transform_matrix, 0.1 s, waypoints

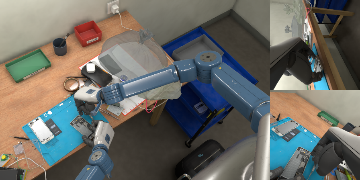R 746 114 39, -6 21 -98, 96 27 0, 0, tips 29 62 114, 24 68 177, 9 62 106, -14 57 94, -31 55 85. L 639 126 19, 72 19 -66, -26 96 -1, 38, tips 19 -24 176, 21 -105 178, 9 -62 94, -14 -59 84, -30 -58 76. Camera 178 408 1323, 35 -40 -85, -59 -79 13
right matrix: -0.268 0.962 -0.061 0.746 0.939 0.275 0.206 0.114 0.215 -0.002 -0.977 0.039; gripper: 0.000; thumb: 0.029 0.062 0.114; index: 0.024 0.068 0.177; middle: 0.009 0.062 0.106; ring: -0.014 0.057 0.094; little: -0.031 0.055 0.085
left matrix: -0.636 -0.264 0.725 0.639 -0.178 0.965 0.195 0.126 -0.751 -0.005 -0.661 0.019; gripper: 0.038; thumb: 0.019 -0.024 0.176; index: 0.021 -0.105 0.178; middle: 0.009 -0.062 0.094; ring: -0.014 -0.059 0.084; little: -0.030 -0.058 0.076

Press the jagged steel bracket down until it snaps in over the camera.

right matrix: -0.268 0.962 -0.060 0.746 0.939 0.275 0.206 0.114 0.214 -0.001 -0.977 0.038; middle: 0.009 0.062 0.105
left matrix: -0.642 -0.266 0.719 0.639 -0.183 0.964 0.194 0.126 -0.745 -0.007 -0.667 0.017; gripper: 0.024; thumb: 0.022 -0.030 0.176; index: 0.022 -0.099 0.177; ring: -0.015 -0.059 0.084
